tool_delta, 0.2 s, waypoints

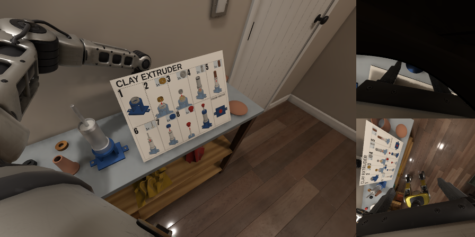R 222 -34 211, 0 100 0, 91 0 -41, 110. L -139 462 503, -1 100 0, 79 0 62, 72. Base. Head 24 49. Camera 504, 0 75 66, 100 0 0

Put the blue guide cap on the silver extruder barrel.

R500500500 L503501513500500500500 B500500500
